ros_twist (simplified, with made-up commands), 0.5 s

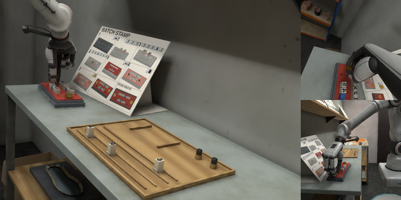R 512 262 50, 2 3 -100, 43 90 3, 15, tips 21 49 175, 35 86 177, 9 84 176, -14 57 85, -30 58 77. Base. Camera 16 -1037 388, 58 76 -27, 81 -58 12

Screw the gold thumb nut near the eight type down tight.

twist: {linear: {x: -0.002, y: 0.000, z: -0.001}, angular: {x: 0.00, y: 0.01, z: -0.70}}
gripper: {position: 0.000}
thumb: {thumb_x: 0.000, thumb_y: -0.014, thumb_z: 0.007}
index: {index_x: 0.001, index_y: 0.009, index_z: 0.004}
middle: {middle_x: -0.001, middle_y: 0.008, middle_z: 0.005}
ring: {ring_x: -0.001, ring_y: 0.004, ring_z: -0.008}
little: {little_x: -0.002, little_y: 0.003, little_z: -0.008}
cmd_vel: {linear: {x: 0.000, y: 0.000}, angular: {z: 0.000}}
